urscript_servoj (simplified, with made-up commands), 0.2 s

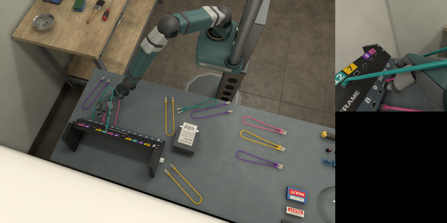R joints -50 61 79 -22 69, 537 618 930, -4 82 -57, 100 3 -3, 14, tips 15 27 124, 15 67 126, 6 44 77. Torso joints 670. Base. Camera 14 930 2090, 16 -35 -93, -95 -29 -5
servoj([-0.8661, 1.0611, 1.3787, -0.3816, 1.2006])
rq_move(218)
set_thumb([0.015, 0.027, 0.124])
set_index([0.015, 0.067, 0.126])
set_middle([0.006, 0.044, 0.077])
set_torso([0.670])
set_base([0.000, 0.000, 0.0000])

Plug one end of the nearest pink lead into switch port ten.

servoj([-0.8687, 0.9954, 1.4319, -0.3687, 1.2012])
rq_move(217)
set_index([0.015, 0.067, 0.125])
set_middle([0.006, 0.044, 0.076])
set_base([0.000, 0.000, -0.0004])
